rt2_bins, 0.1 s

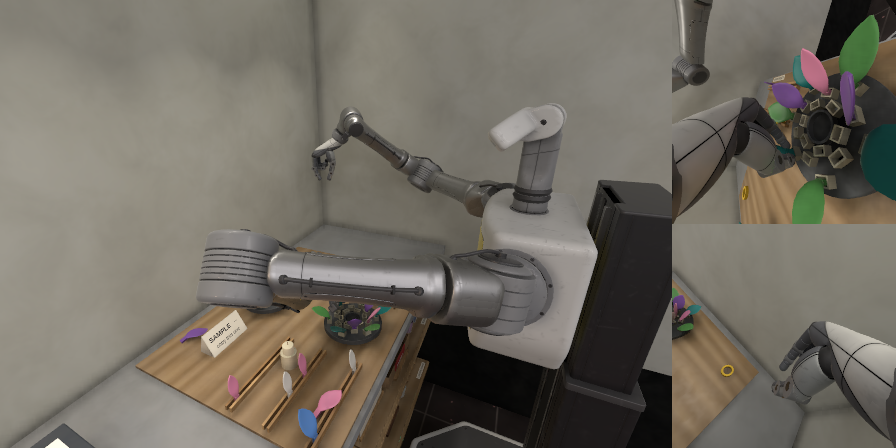R 723 -340 330, -1 -1 -100, 96 27 -1, 10, tips 16 32 134, 17 68 135, 7 48 80, -11 44 71. L 483 8 61, 39 -27 -88, 48 88 -5, 1, tips 16 -37 134, 18 -62 136, 7 -48 73, -11 -45 64. Base. Camera 100 726 641, 44 -81 -38, -88 -47 -3

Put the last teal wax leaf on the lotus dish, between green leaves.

0 128 128 128 128 128 128 231 128 128 128 128 128 128 128 128 128 128 128 128 128 128 126 128 128 128 254 128 128 128 128 128 128 128 128 128 128 128 128 128 128 128
